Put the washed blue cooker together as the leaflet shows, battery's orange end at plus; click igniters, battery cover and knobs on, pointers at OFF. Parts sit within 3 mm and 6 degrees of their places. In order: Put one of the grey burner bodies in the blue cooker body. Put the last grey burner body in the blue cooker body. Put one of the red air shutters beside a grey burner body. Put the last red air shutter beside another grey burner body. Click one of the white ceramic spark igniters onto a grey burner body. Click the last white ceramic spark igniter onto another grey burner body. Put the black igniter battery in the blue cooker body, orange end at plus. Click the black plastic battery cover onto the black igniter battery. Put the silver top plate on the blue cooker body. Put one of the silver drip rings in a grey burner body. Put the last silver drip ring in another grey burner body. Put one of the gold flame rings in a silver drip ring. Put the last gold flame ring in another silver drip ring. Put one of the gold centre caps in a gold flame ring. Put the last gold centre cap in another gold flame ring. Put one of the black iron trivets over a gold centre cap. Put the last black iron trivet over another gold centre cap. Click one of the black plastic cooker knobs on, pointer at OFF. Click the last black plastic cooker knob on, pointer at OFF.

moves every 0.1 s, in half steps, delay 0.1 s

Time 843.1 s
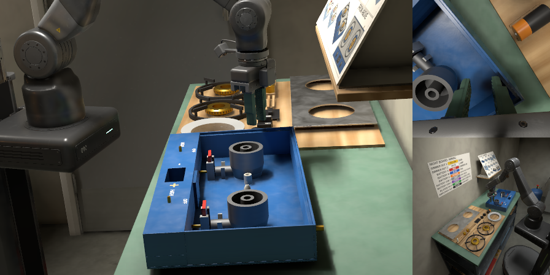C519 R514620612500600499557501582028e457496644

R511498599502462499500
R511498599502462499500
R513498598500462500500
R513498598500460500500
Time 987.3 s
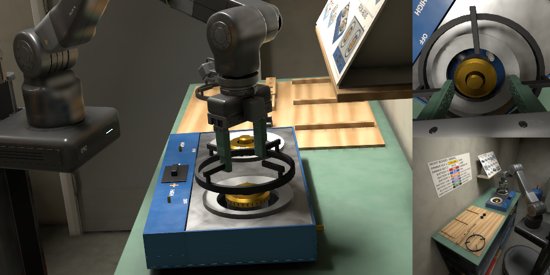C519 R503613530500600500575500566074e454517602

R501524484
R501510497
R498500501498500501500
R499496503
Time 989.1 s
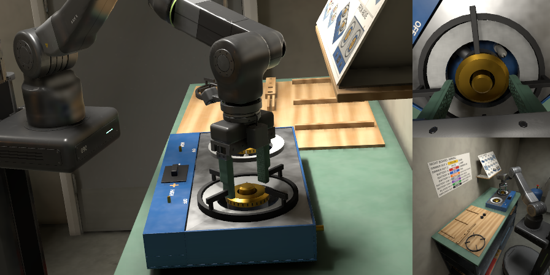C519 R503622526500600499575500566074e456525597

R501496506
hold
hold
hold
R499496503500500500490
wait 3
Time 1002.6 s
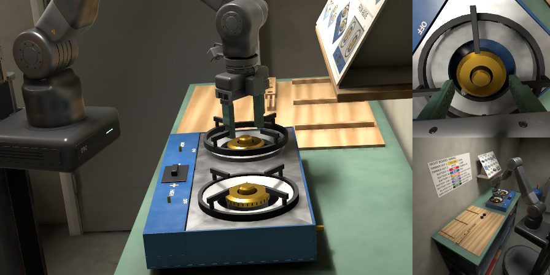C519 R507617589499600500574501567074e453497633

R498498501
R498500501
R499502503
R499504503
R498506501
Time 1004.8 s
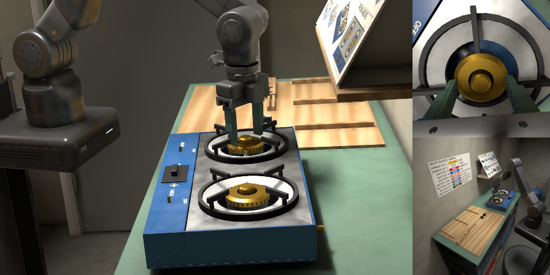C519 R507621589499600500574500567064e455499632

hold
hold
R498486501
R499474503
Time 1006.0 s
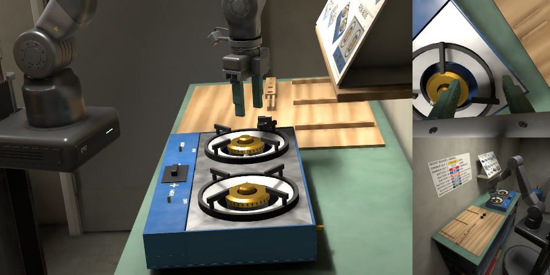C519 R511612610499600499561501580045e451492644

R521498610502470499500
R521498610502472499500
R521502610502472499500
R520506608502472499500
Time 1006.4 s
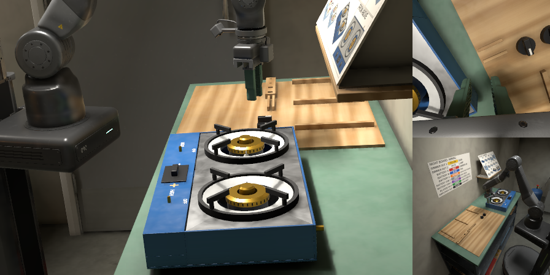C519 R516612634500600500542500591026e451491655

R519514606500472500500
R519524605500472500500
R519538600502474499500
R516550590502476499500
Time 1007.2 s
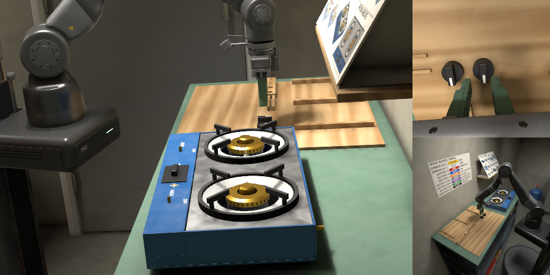C519 R523630669499600500511500599026e462499675

R498516501
hold
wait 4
R498498496
hold
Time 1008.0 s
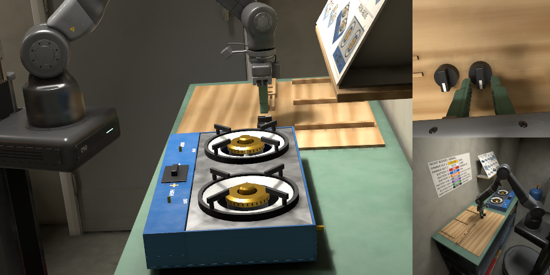C519 R523633670500600500510500599026e465502676

hold
hold
R497512499500496500500
R497524499500494500500
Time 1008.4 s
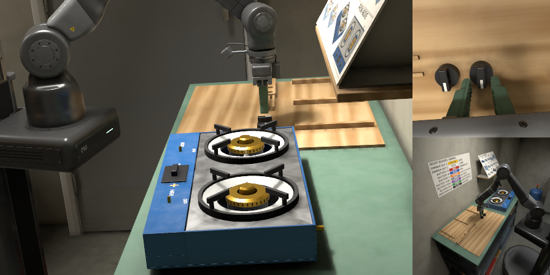C519 R523633670500600500510500599026e465502676

R497532499500494500500
R497528499
R497516499
hold
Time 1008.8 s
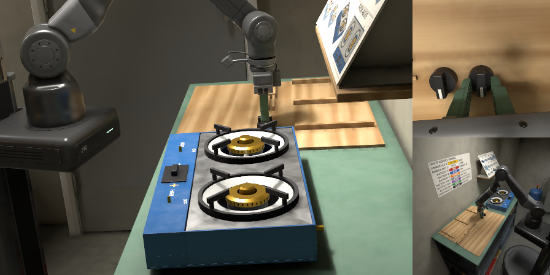C519 R523639669500600500507500600026e468506676

R497500499
R497498499499500498474
hold
hold
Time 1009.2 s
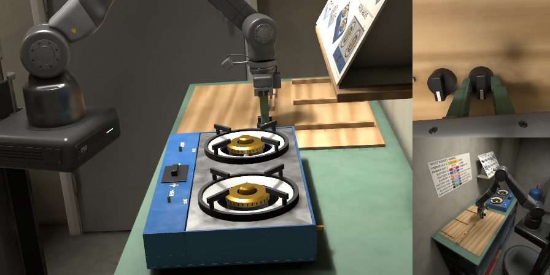C519 R523640669500600500507500600026e469506676

hold
hold
hold
hold
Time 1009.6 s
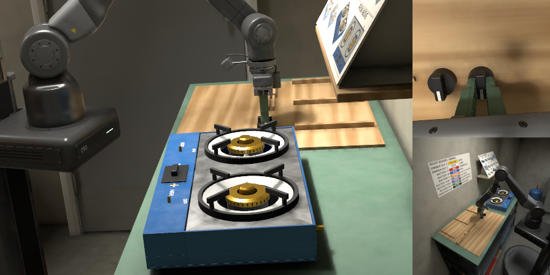C519 R523640670500600500507500600012e468506676

hold
R497486499
R496470496
R494446487
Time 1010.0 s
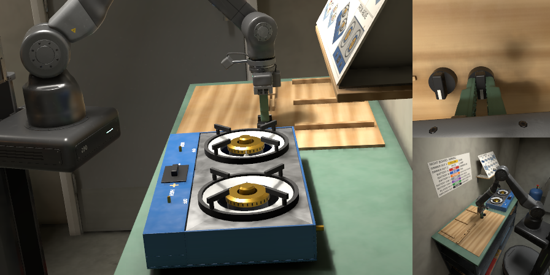C519 R523638669500600500507500600012e468505676

R488428475
R480422454
R472426434
R467436416
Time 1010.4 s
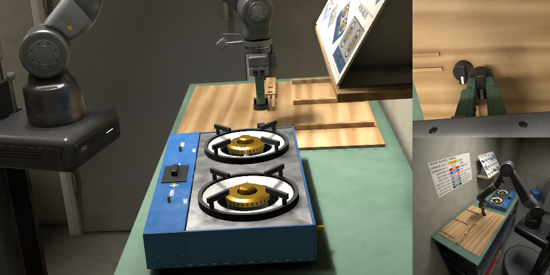C519 R520624662501600500507500600012e460497672

R463448407
R461460403
R459468400
R458476398
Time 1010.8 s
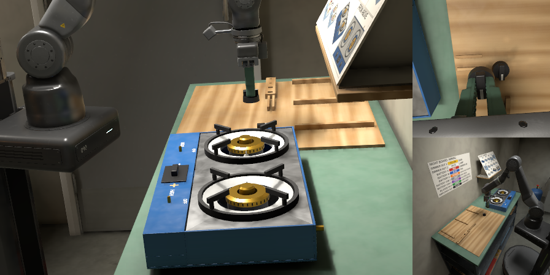C519 R513614643501600500507500600012e450490662

R458480398
R458484398
R457488396498498501500
R457492396
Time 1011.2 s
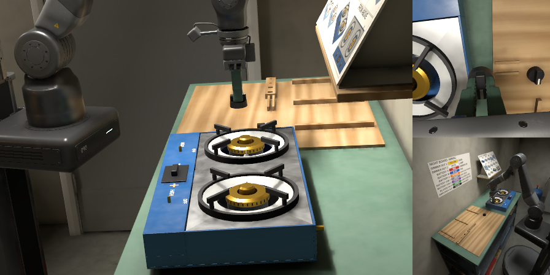C519 R504610621501600500507499600012e445487652

R457494396
R457496396
R457498396500500500500
R458500398
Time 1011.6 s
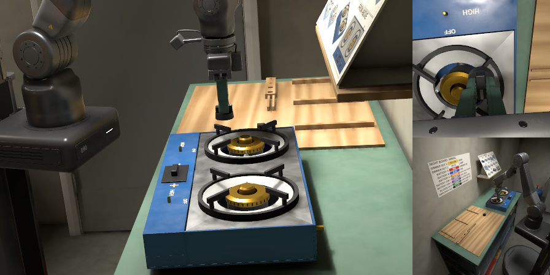C519 R496609598500600500506500600012e442487642

R458500398
R458500398
R457500396
R457502396
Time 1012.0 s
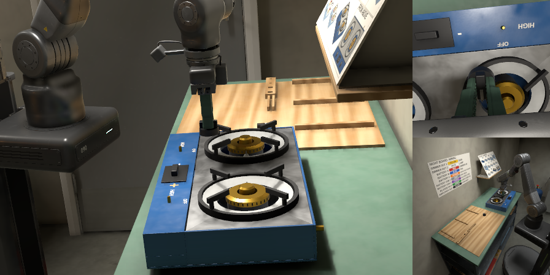C519 R487609576500600501506499600012e440490630

R458504398498498501500
R459504400
R459506400
R458508398
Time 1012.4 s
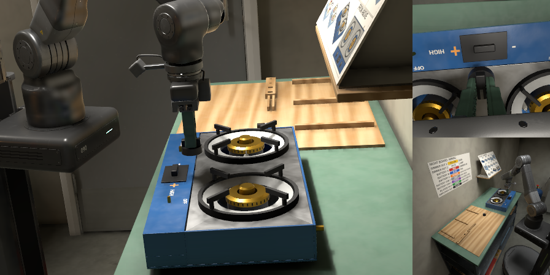C519 R479610554500600501505499600012e439495617

R459512400
R463518411
R470522426
R480522452
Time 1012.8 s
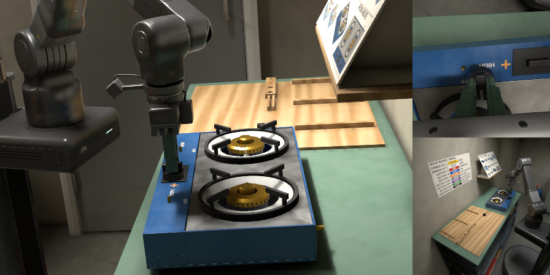C519 R470614533500600501505499600012e438502604

R488520475
R495510494
hold
hold
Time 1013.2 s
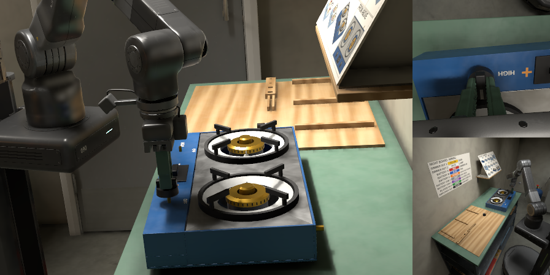C519 R468618528500600500505500600012e438507598

hold
hold
R498498501
R499498503
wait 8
R500498504
hold
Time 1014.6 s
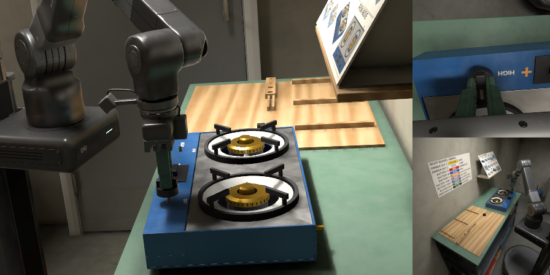C519 R469618528500600500505500600012e438507598

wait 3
R499500503
R500504504
R500508504498502501500
R499508503
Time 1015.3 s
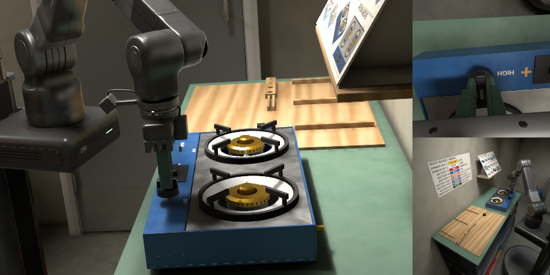C519 R469618528500600500505500600012e438507599

R499508503
R499508503
R499508503
R499508503
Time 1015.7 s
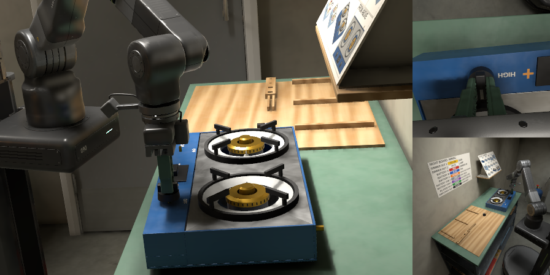C519 R469620528500600499506501600012e438508598

hold
hold
hold
R500504504
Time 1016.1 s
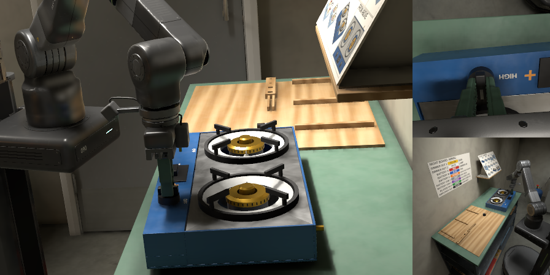C519 R469621528500600499506501600012e439508598

R500510504
R500514504
R498516505
R498514505502500499500
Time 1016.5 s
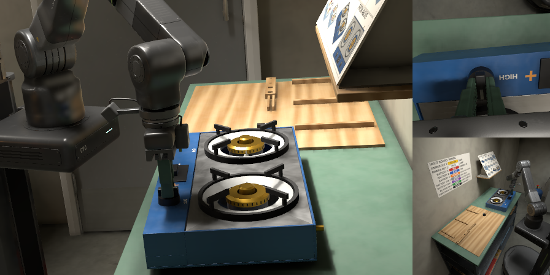C519 R469622528500600499506501600012e439509597

R500510504
R498500505
R498494505
hold
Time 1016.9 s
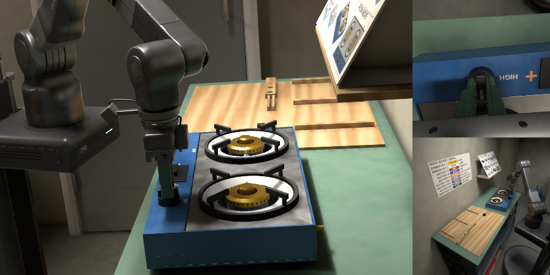C519 R469622528500600499506501600012e439509597

hold
R497496504500500500500
hold
hold
hold
R499496503500500500510
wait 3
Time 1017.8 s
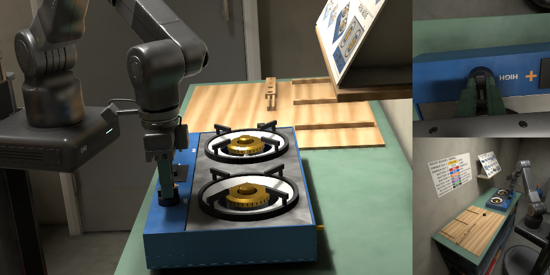C519 R469622528500600499506501600012e439509597

R499498503
hold
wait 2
R499484503
R501472506
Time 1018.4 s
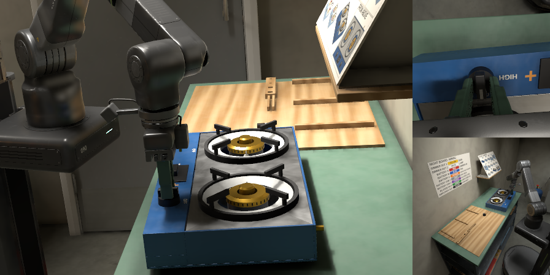C519 R469622528500600499506501600022e439509597

R504468518
R512474532500500500504
R524480557
R531484581
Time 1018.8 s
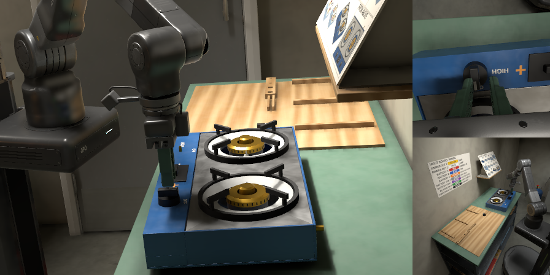C519 R470617531500600499506501600022e438505601

R537486598
R540490603
R543494604500502500500
R543494604
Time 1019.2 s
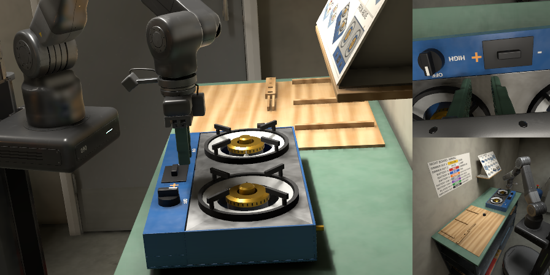C519 R478614550500600499506501600026e440498613

R542496607
R542496607502500499500
R541496605
R543496604
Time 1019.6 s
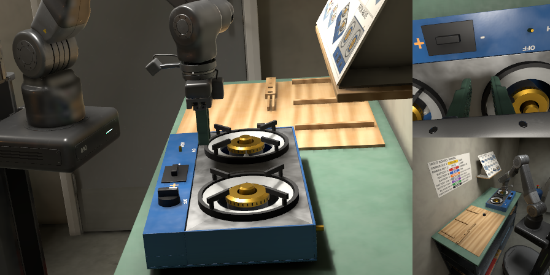C519 R487614572500600499507501600026e442493625

R543498604500502500500
R541500605
R541500605
R541502605502500499500
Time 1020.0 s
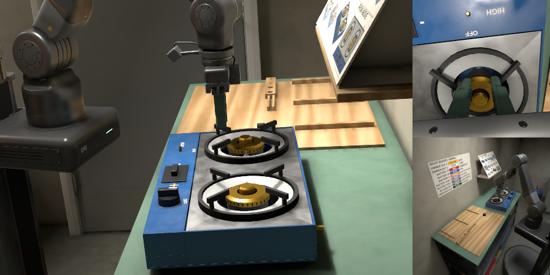C519 R496613594500600499508501600026e445490637

R543502604
R542506602502502499500
R542508602
R540512603
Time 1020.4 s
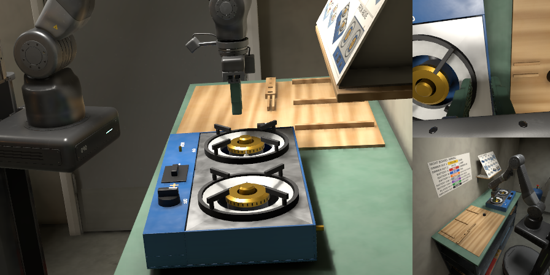C519 R505614616500600499508501600026e448490648

R542516602
R541522600
R539532597
R536540591502502499500
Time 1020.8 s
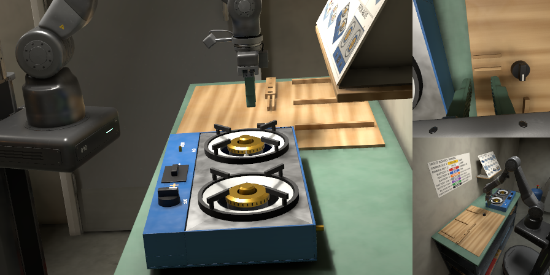C519 R514618638500600499509501600026e454492659

R528550573
R520554553
R510546529
R504534513
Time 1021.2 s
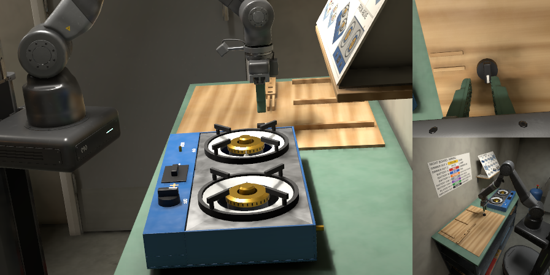C519 R521628654500600500510500600026e462499667

R500516504
R498504501
hold
hold
hold
